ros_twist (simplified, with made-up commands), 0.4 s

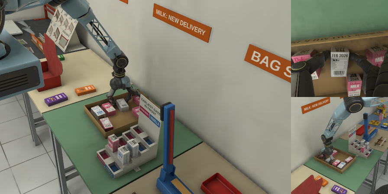R 741 261 35, 6 -1 -100, 96 -28 6, 55, tips 0 -41 176, 30 122 159, 0 38 178, -30 124 157. Camera -39 -698 925, 59 57 -57, 73 -67 8

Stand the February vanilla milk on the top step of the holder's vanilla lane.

twist: {linear: {x: 0.000, y: 0.000, z: 0.000}, angular: {x: 0.00, y: 0.00, z: 0.00}}
gripper: {position: 0.044}
thumb: {thumb_x: 0.000, thumb_y: 0.012, thumb_z: 0.000}
index: {index_x: 0.000, index_y: -0.002, index_z: 0.002}
middle: {middle_x: 0.000, middle_y: -0.013, middle_z: 0.000}
ring: {ring_x: 0.000, ring_y: 0.000, ring_z: 0.000}
